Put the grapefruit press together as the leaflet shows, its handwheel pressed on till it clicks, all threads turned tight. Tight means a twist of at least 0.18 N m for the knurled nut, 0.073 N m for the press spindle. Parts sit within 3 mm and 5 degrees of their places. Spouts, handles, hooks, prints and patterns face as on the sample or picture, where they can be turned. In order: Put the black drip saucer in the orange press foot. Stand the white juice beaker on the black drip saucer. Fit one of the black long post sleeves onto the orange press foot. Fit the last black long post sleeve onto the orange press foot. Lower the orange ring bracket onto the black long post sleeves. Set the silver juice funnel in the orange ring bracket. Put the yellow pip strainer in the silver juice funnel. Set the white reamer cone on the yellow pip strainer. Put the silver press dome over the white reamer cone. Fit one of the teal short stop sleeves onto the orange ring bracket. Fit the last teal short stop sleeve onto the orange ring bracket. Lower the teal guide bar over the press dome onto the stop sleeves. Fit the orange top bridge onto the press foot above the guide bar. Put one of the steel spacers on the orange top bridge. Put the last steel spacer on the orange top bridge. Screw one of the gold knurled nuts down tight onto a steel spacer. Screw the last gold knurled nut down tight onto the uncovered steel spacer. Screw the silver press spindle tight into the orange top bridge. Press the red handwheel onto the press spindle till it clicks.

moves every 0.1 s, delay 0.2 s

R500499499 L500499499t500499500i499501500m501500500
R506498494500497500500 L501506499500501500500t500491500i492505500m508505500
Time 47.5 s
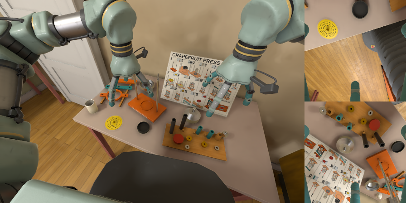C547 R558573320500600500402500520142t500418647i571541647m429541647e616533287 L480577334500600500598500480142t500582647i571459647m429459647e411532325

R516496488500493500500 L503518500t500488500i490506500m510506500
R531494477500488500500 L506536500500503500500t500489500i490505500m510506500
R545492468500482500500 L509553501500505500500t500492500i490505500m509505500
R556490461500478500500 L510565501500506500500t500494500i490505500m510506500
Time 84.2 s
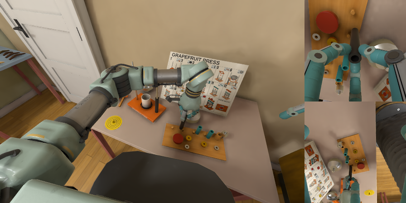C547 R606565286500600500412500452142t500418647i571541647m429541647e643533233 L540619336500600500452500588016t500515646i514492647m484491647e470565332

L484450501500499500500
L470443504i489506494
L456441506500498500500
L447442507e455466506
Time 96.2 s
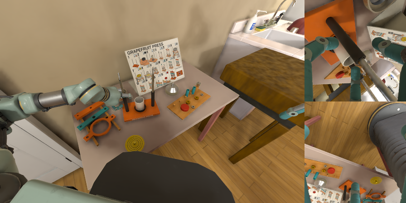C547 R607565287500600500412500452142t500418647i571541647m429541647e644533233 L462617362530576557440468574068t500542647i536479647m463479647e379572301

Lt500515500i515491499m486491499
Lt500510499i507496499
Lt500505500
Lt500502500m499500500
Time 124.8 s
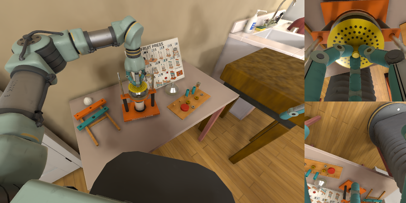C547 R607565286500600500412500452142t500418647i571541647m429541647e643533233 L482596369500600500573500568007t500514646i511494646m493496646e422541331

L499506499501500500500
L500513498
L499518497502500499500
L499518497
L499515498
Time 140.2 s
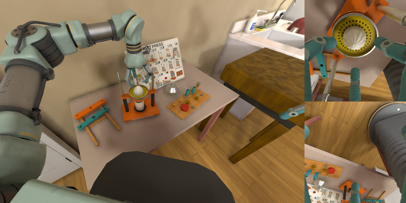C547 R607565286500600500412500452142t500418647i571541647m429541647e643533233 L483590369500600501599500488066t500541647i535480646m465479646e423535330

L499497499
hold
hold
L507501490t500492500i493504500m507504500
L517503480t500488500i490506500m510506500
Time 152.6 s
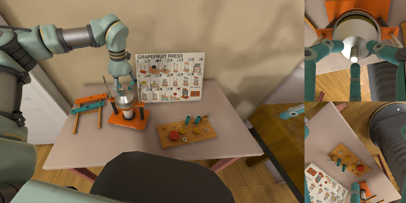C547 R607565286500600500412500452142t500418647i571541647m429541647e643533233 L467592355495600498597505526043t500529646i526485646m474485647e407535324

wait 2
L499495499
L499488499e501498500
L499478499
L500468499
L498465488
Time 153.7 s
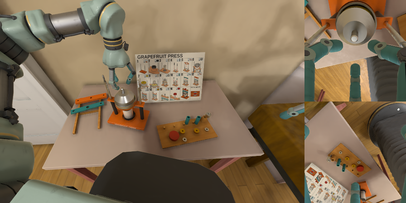C547 R607565286500600500412500452142t500418647i571541647m429541647e643533233 L467580349495600498597505526045t500531646i526485646m473485646e406529322

L564500469500491499500
L571505479500490499500
L572512485500489498500
L569521491500488499500
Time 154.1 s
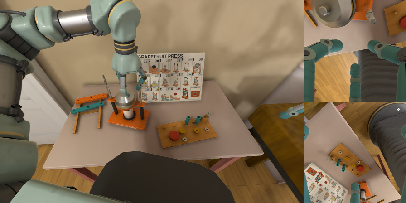C547 R607565287500600500412500452142t500418647i571541647m429541647e644533233 L482577337495600499594504534045t500531646i526485646m473485646e414528325

L565531496501488498500
L561539503501489498500e560532514
L558545508501489498500e555537510
L555548511501489498500e554539506
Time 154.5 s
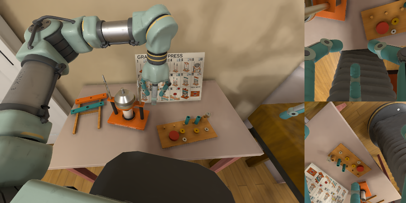C547 R607565286500600500412500452142t500418647i571541647m429541647e643533233 L505585334496600499589504546045t500531646i526485646m473485646e435532332

L554550512501489499500e552539502
Re500499502 L553550512501489499500e553539498
L554549512501489498500
L552548512501489498500
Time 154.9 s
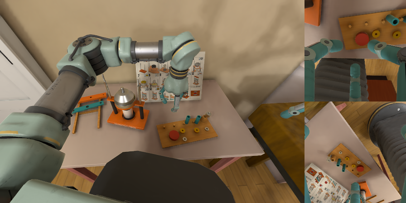C547 R606564286500600500412500452142t500418647i571541647m429541647e643532233 L525601338498600499582503557045t500531646i526485646m473485646e453544335

L548546511502490498500
L540539510501492499500
L530528507501494499500
L518517504501496499500
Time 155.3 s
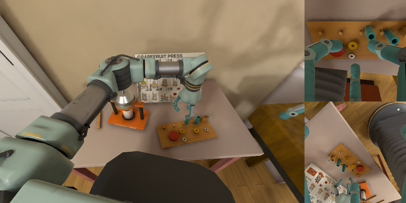C547 R606565286500600500412500452142t500418647i571541647m429541647e643533233 L542618342499600500574501567045t500531646i526485646m473485646e471557332

L508508501
L502502500
hold
hold
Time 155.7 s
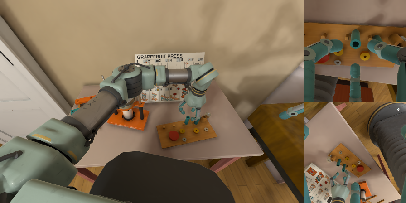C547 R606565286500600500412500452142t500418647i571541647m429541647e643533233 L549625344499600500571500570045t500531646i526485646m473485646e480562329

hold
L499505500t500496500i496502500m504502500
L499512501500500499500
L498519501t500496500i496502500m504502500
L498521500t500496500i496502500m504502500
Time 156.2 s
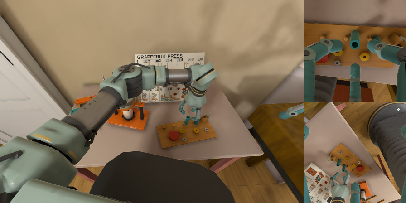C547 R606565286500600500412500452142t500418647i571541647m429541647e643533233 L549625344500600500571500570044t500530646i526485646m474485646e480562329

L498518500t500496500i496502500m504502500
L499513499t500496500i496502500m504502500
L499508499t500496500i496503500m504503500
Lt500496500i496503500m504503500
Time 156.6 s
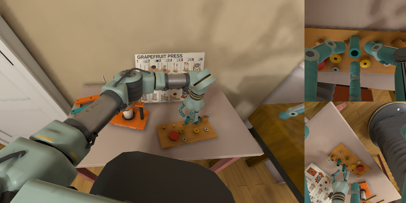C547 R606565286500600500412500452142t500418647i571541647m429541647e643533233 L549632345500600500571500571032t500524646i521488646m479488646e480567328

Lt500496500i496503500m504503500
Lt500496500i496502500m504502500
Lt500496500i496502500m504502500
Lt500496500i496502500m505502500
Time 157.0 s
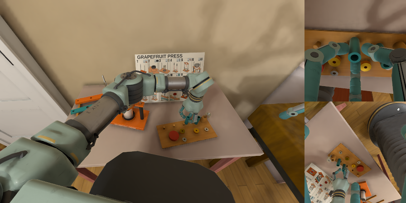C547 R606565286500600500412500452142t500418647i571541647m429541647e643533233 L549634345500600500571500570022t500519646i516491647m484491647e480568328

Lt500499500i498501499m502501499
Lt500496498i493504496m507504496
L499492499t500492496i488507493m512507493
L499481499t500490495i486508492m514508492
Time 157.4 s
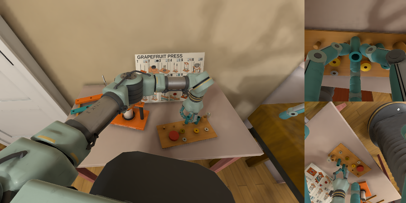C547 R606565286500600500412500452142t500418647i571541647m429541647e643533233 L549634345500600500571499570017t500517647i514492647m486492647e480568328

L492467500i487507493
L480457502
L465453507
L452452513e455474514
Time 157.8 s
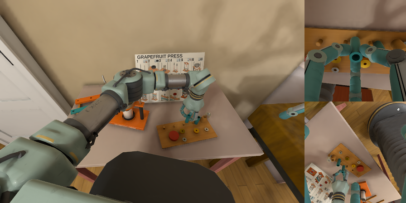C547 R606565286500600500412500452142t500418647i571541647m429541647e643533233 L549631345500600500571500570014t500516646i513493646m487493646e480565329

L445452517
L443451520
L444450521
L445448522
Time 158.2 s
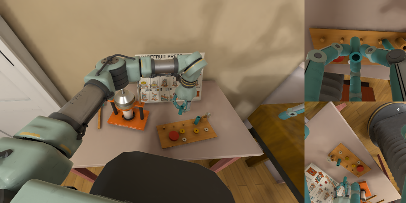C547 R606565286500600500412500452142t500418647i571541647m429541647e643533233 L535615348501600501571499571014t500516646i513493646m487493646e466556334

L444448521
L443449520
L441450517
L439452514
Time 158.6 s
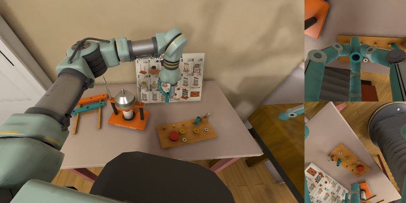C547 R606566286500600500412500452142t500418647i571541647m429541647e643533233 L519601355501600501571499571014t500516646i513493646m487493646e449545335

L437453509
L435456505
L433458501
L432460498
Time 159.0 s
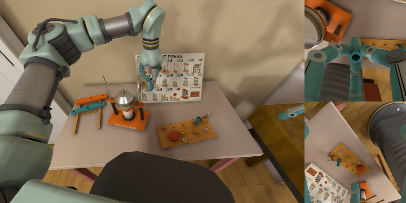C547 R606566286500600500412500452142t500418647i571541647m429541647e643533233 L497582361501600500571499570014t500516646i513493646m487493646e433533332

L431462495e452482475
L431463494
L431464493
L434465493
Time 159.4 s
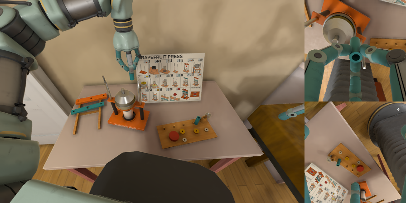C547 R607566286500600500412500452142t500418647i571541647m429541647e643533233 L478570362501600501571499570014t500516646i513493646m487493646e416524325

L444474493
L459489495
L475500497
L488503499
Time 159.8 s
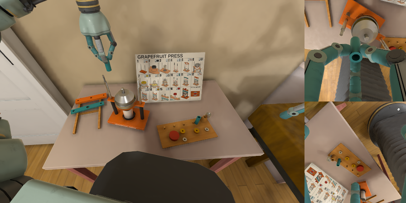C547 R607564286500600500412500452142t500418647i571541647m429541647e644533233 L453557360501600501571499570014t500516646i513493646m487493646e402518315

hold
hold
hold
hold
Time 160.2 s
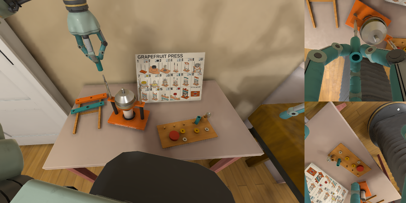C547 R607565287500600500412500452142t500418647i571541647m429541647e644533233 L447557359501600500571499570014t500516646i513493646m487493646e398518312

L500507498501500499500i487505493m513508492
L501515497
L501520497
L500519498
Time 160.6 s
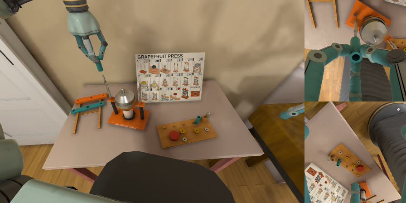C547 R607565286500600500412500452142t500418647i571541647m429541647e643533233 L447558359501600501571499571014t500516646i513493646m487493646e398518312

L500519499
L499521499
L500520499t500490495i488506494m513508493
L499518499
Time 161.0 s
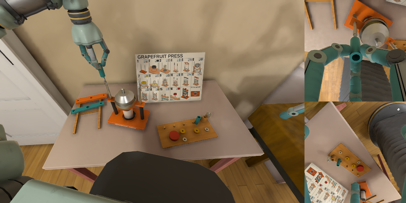C547 R607565286500600500412500452142t500418647i571541647m429541647e644533233 L447565359501600501571498570014t500516646i513492646m486493646e396523313

L499514499
L499511499
L500506499
L500503499
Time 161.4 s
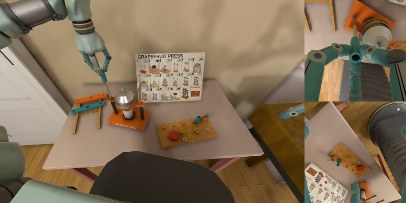C547 R607565286500600500412500452142t500418647i571541647m429541647e644533233 L447571359501600501571498570014t500515646i513492646m486493646e394527313

hold
hold
hold
L498509500499500496500
L498519501497500492500
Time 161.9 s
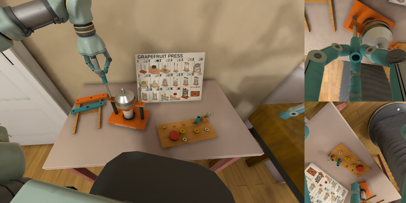C547 R607565286500600500412500452142t500418647i571541647m429541647e643533233 L447573359501600501571498570014t500515646i513492646m486493646e394529313

L496527501495500486500
L496528501494500481500
L495528500494500477500
L495528500494500476500i489507494m514508492
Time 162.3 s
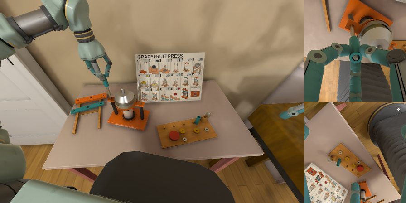C547 R607565286500600500412500452142t500418647i571541647m429541647e643533233 L447579359511599497571494571014t500515646i513492646m486493646e391533313

L496528500494500475500
L496528500494500476500i491507495m515507491
L496529500494500478500i492506496m516506491
L497529500495500482500
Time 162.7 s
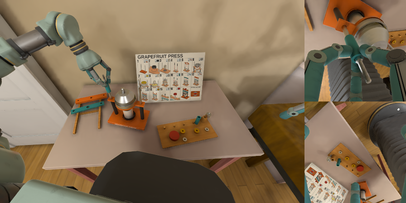C547 R607564286500600500412500452142t500418647i571541647m429541647e644533233 L447589360538592490567480571015t500516646i512493645m485494647e385545309

L498525500497500488500
L499519499
L499511499i488506495m518506491
hold
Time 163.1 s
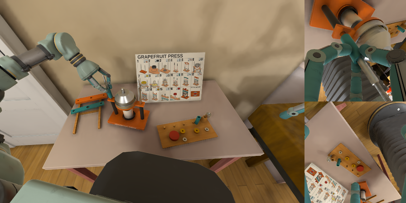C547 R607564286500600500412500452142t500418647i571541647m429541647e644533233 L446598360554583485563472573017t500516646i514493646m484493647e381554306

hold
hold
hold
Lt500493497i491504496m514504494
Lt500498499i497501499m505501498
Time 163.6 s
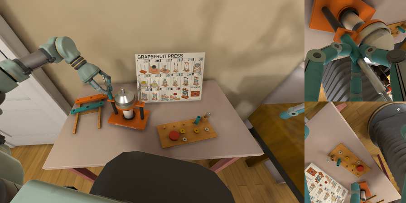C547 R607565286500600500412500452142t500418647i571541647m429541647e644533233 L446600360555582485562471573017t500516646i514492646m484493647e381555306

Lt500501500i501500500m499500500
Lt500502500i502499500m498499500
Lt500503500i504498500m497499500
Lt500504499i504497500m497498499
Lt500512500i510493500m491493499
Li509494500
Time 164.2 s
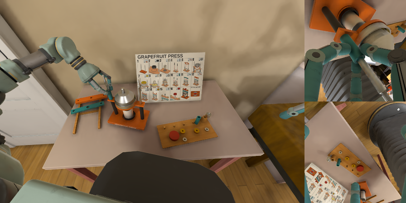C547 R607564286500600500412500452142t500418647i571541647m429541647e644533233 L446600360555582485562471573022t500519646i516492646m481492648e381555305

Lm494495500
Lm498498500
L499497499
L494488500
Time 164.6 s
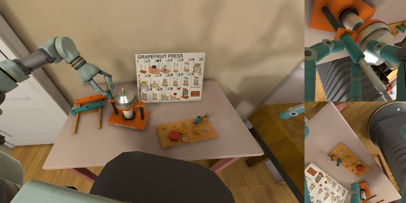C547 R607564286500600500412500452142t500418647i571541647m429541647e644533233 L446600360555582485562471573043t500530646i525486646m473485647e381555305

L486478503
L479467510
L477464519
L489478537
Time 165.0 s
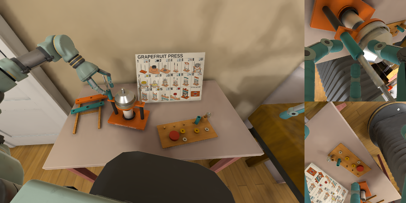C547 R607564286500600500412500452142t500418647i571541647m429541647e644533233 L445598360555582485562471573045t500530646i526485646m473485647e381554305

L507498551500499501500
L531516552498497503500
L550523543497494506500
L565523523497491509500
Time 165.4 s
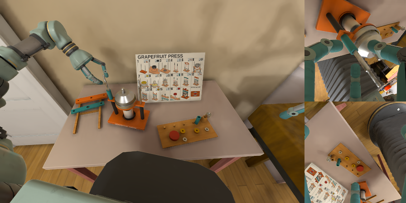C547 R607564287500600500412500452142t500418647i571541647m429541647e644533233 L440589371556582485562471573045t500530646i526485646m473485647e388550312

L573519506497488511500
L576516493497487512500
L577515488497486512500
L577516486497486512500
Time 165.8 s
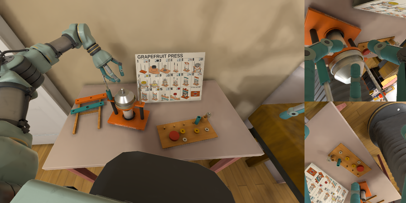C547 R607565286500600500412500452142t500418647i571541647m429541647e643533232 L458597381549586486558479579045t500531646i526485646m473485647e403551323

L577517483497486512500
L575517479497485511500
L574517475497485511500
L572516472498485511500
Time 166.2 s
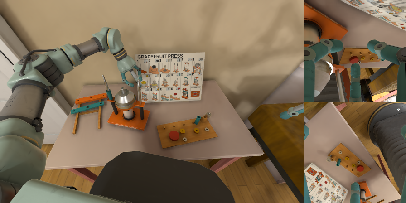C547 R607564286500600500412500452142t500418647i571541647m429541647e643533233 L484603378538592490547490588045t500531646i526485646m473485647e416553329

L571517469499485511500
L570517468499485511500
L570517468500485510500
L570517468500485510500
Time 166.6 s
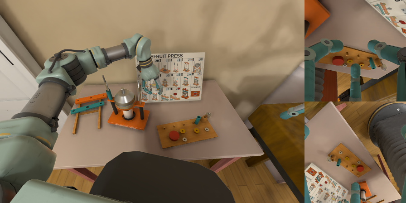C547 R607565286500600500412500452142t500418647i571541647m429541647e643533233 L508609369527596493532498595045t500531646i526485646m473485647e434555334

L570517468500485510500
L569517467500485510500
L569517467501485510500
L566516468502486509500
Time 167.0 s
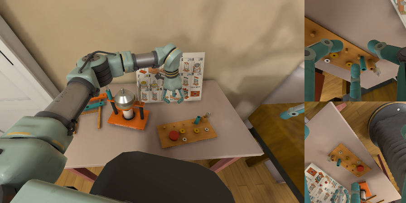C547 R607565286500600500412500452142t500418647i571541647m429541647e643533233 L532616359516599496515501599045t500531646i526485646m473485647e457556335

L560514471502487509500
L547511477502490507500
L533507483502493505500
L517504490501496502500
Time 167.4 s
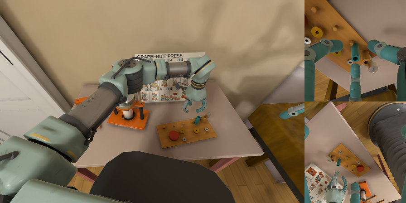C547 R606565286500600500412500452142t500418647i571541647m429541647e643533233 L554622349505600499498501600045t500531646i526485646m473485647e484557328

hold
hold
hold
L499498499
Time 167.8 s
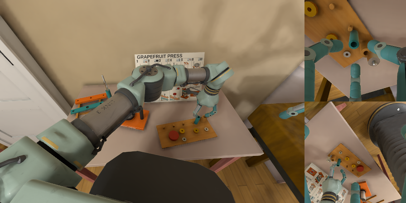C547 R606565286500600500412500452142t500418647i571541647m429541647e642532234 L563624345500600500491500600045t500531646i526485646m473485647e496558321

hold
hold
L498505498t500496501i497502501m505502500
L498512497
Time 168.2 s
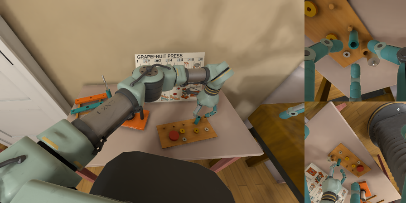C547 R606565286500600500412500452142t500418647i571541647m429541647e643533233 L563624345500600500491500600045t500531646i526485646m473485647e496558321

L497520497t500495500i496502500m505503500
L498521498t500494500i495503500m505503500
L498519498t500494500i495503500m505503500
L499514499t500494500i495503500m505503500
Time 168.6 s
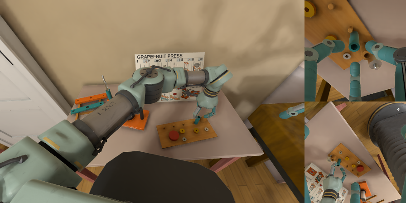C547 R606565286500600500412500452142t500418647i571541647m429541647e643533233 L563628345500600500492500600037t500526647i523487647m477487647e496560321

L498508499t500494500i495503500m505503500
Lt500494500i495503500m505503500
L498500499t500494500i495503500m505503500
Lt500494500i495503500m505503500
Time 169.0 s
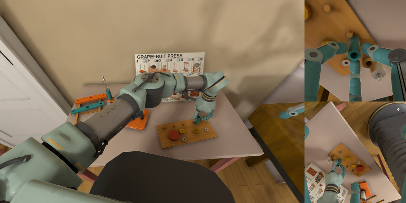C547 R606565286500600500412500452142t500418647i571541647m429541647e643533233 L563634344500600500492500600023t500519647i518490647m483490647e497564320

Lt500497498i496502498m504502498
Lt500494496i491505495m509505495
Lt500490494i486508491m513508491
Lt500489494i485509491m514508491
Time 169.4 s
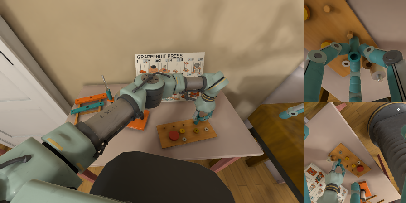C547 R606565286500600500412500452142t500418647i571541647m429541647e643533233 L563634345500600500492500600016t500515648i515491648m486492648e497564320

L499492498m514507492
L499479498i486508492
L493463499501499500500e496482507
L484451500500498500500m513506493
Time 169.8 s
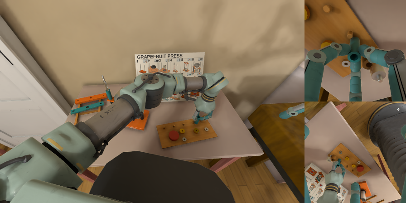C547 R606565286500600500412500452142t500418647i571541647m429541647e643533233 L563634344500600500492500600014t500514646i514492647m487493646e497564320

L469444501500496500500
L455443503500494500500
L445444503500493500500
L440445503500493500500
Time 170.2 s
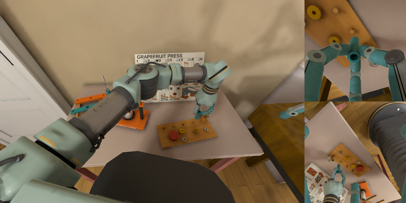C547 R606565286500600500412500452142t500418647i571541647m429541647e642532233 L559620345500600501490499599014t500514646i514492647m487493646e491556325

L439445503499493500500
L440445503499492500500
L440445503499492501500
L440445503500492501500
